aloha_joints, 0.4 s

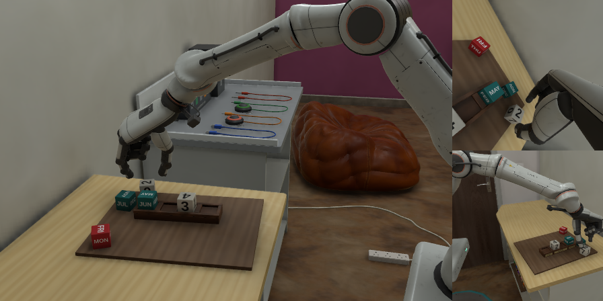R joints 8 37 77 -141 -37 121, 826 -51 80, 15 -21 -97, 82 57 1, 38, tips 21 26 177, 21 107 178, 9 62 105, -14 57 93, -31 56 84. Torso joints 440. Camera 165 786 562, 42 -82 -38, -89 -45 -2
[0.143, 0.643, 1.350, -2.461, -0.644, 2.115, 0.28, 0.021, 0.026, 0.177, 0.021, 0.107, 0.178, 0.009, 0.062, 0.105, -0.014, 0.057, 0.093, -0.031, 0.056, 0.084, 0.440]

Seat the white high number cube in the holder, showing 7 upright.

[0.143, 0.682, 1.361, -2.436, -0.603, 2.062, 0.18, 0.021, 0.035, 0.177, 0.022, 0.097, 0.178, 0.009, 0.062, 0.106, -0.014, 0.057, 0.093, -0.030, 0.056, 0.084, 0.440]
